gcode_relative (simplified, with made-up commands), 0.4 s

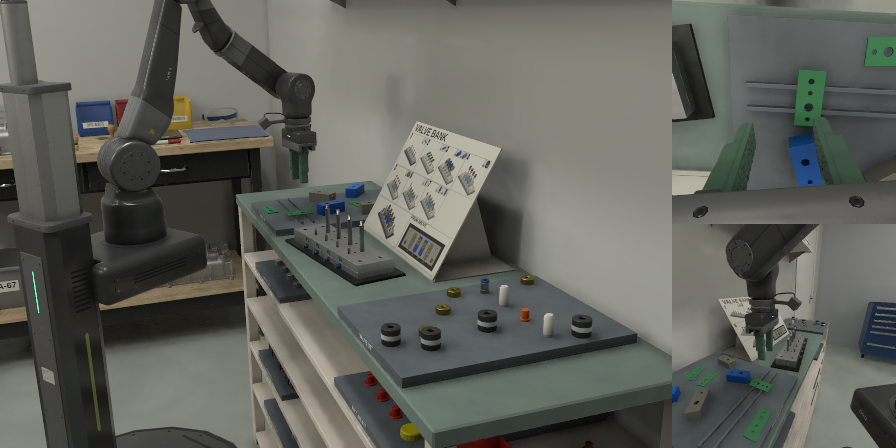R 427 -206 133, -1 0 -100, 45 89 -1, 45. Base. Camera -1003 -1437 548, 76 59 -28, 61 -79 -3

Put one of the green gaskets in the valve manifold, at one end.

G91 G1 X21.3 Y22.0 Z-50.5 A0.2 B-0.3 C-7.6 S44.6
